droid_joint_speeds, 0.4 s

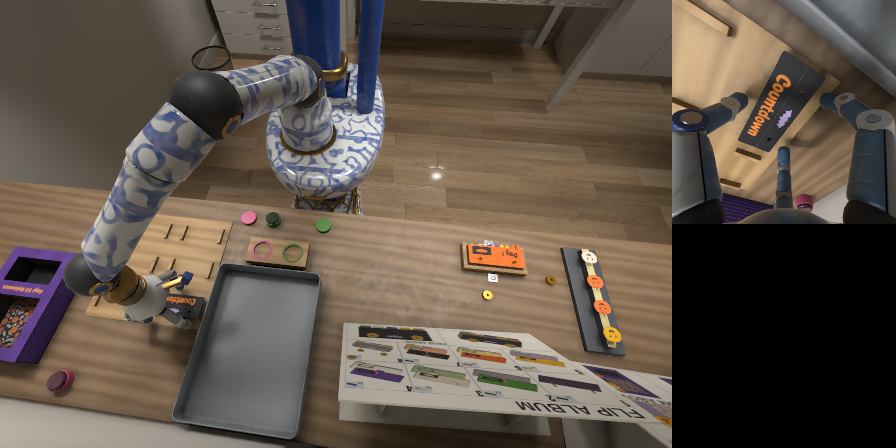R joints 10 55 -28 77 27 55 -44, 564 -251 30, 0 0 -100, 100 1 0, 90, tips 0 -53 147, 46 27 146, -46 26 147. Torso joints 513. Base. Camera 682 168 746, -47 -8 -88, -12 99 -2

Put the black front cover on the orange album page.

[0.00, 0.03, 0.01, 0.01, 0.01, -0.04, 0.00, 0.37, 0.000, 0.000, 0.000, 0.000, 0.000, 0.000, 0.000, 0.000, 0.000, 0.000, 0.000, 0.000, 0.000]
